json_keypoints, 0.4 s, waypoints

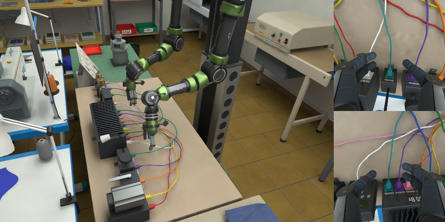R 420 -150 913, 7 8 -99, 8 99 9, 55, tips 0 -37 146, 12 35 147, -12 35 147. L 486 226 905, 4 -13 -99, 23 97 -12, 57, tips 0 38 146, 12 -36 147, -12 -36 147. Base. Camera 915 1071 1768, -43 -69 -58, -86 50 4
{"right": {"points": [411.8, -159.6, 1032.0, 417.2, -187.0, 909.4, 423.6, -112.4, 916.1], "thumb": [0.0, -37.0, 145.8], "index": [11.5, 35.2, 146.9], "middle": [-11.5, 35.3, 146.8]}, "left": {"points": [480.9, 241.2, 1024.1, 494.7, 262.5, 900.8, 477.3, 188.5, 909.7], "thumb": [0.0, 37.7, 145.6], "index": [11.5, -35.9, 146.5], "middle": [-11.5, -35.9, 146.6]}, "base": [0.0, 0.0, 0.000]}

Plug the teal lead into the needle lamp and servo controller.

{"right": {"points": [353.8, -150.6, 1046.8, 358.1, -183.1, 923.6, 365.4, -97.7, 931.4], "thumb": [0.0, -42.4, 145.7], "index": [11.5, 40.9, 146.8], "middle": [-11.5, 40.5, 146.7]}, "left": {"points": [423.2, 251.1, 1046.6, 437.5, 276.8, 922.6, 418.0, 194.0, 932.8], "thumb": [0.0, 42.2, 145.5], "index": [11.5, -41.1, 146.4], "middle": [-11.5, -41.3, 146.5]}, "base": [0.1, -0.1, 0.000]}
